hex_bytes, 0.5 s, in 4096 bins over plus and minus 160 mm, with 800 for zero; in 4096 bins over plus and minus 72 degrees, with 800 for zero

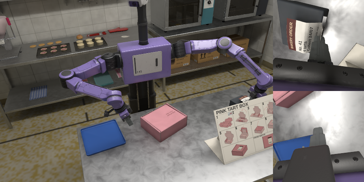R -91 828 962, 33 94 10, 31 0 -95, 0. L 710 899 1190, -13 96 25, 44 28 -86, 0. Base. Camera 1838, -4 54 84, 100 7 0

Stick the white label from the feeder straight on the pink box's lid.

800800800800800800FFF80776D7047E4804806FFF8048007FC
